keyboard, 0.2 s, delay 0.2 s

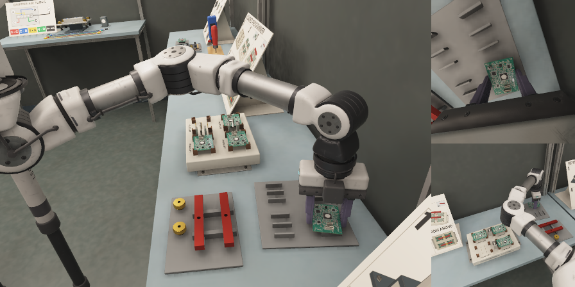R 180 453 442, 1 100 0, 98 -1 -22, 51. Base. Camera 474, -4 52 86, 100 8 0

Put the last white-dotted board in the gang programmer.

> a1 r23 w2 e1 x8
